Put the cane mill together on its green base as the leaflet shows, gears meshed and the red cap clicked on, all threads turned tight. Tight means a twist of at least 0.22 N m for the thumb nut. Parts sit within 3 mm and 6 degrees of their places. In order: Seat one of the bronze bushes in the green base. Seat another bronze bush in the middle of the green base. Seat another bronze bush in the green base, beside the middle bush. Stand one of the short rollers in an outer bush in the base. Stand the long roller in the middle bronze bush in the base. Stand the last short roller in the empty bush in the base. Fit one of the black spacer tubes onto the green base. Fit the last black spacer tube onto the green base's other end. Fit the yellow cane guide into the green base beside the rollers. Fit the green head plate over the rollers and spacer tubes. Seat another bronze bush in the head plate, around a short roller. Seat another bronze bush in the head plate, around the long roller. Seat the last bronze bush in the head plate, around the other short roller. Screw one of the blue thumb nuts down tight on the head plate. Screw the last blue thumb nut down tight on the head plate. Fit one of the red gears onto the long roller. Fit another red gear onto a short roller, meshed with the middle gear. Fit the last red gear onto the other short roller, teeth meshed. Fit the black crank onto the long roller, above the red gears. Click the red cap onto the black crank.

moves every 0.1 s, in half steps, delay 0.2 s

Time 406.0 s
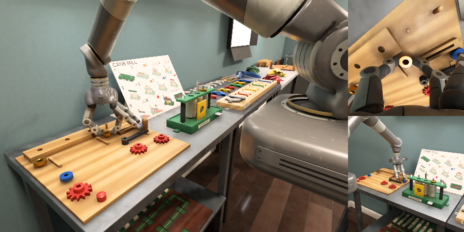C522 R436587427500600500595500530030t500471676i530624658m500525678r470622660e494462370

R501486498t500519493i500492506m500471488r500491506
R500468500t500517495i500492506m500475490r500493505
R500448500t500515496i500492505m500478492r500493505
R503426503t500513496i500492505m500480493r500492505
R509410505500502500500t500510497i500492505m500484495r500495503
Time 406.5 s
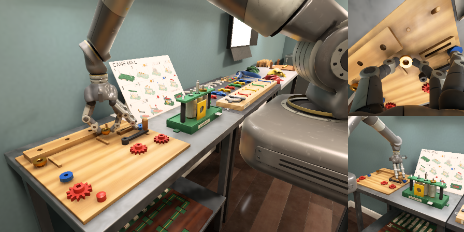C522 R436583427500600500595500530028t500473675i530611667m500524678r470610668e495461370

R518402511500504500500t500513496i500492505m500481493r500499500
R531402517500506500500t500515495i500492504m500478492r500498501
R548418528500508500500t500516494m500475490r500497502
R568440538499508498500t500518494i500496502m500472489r500495502
R581460545499506498500t500519493i500496501m500471488r500497501
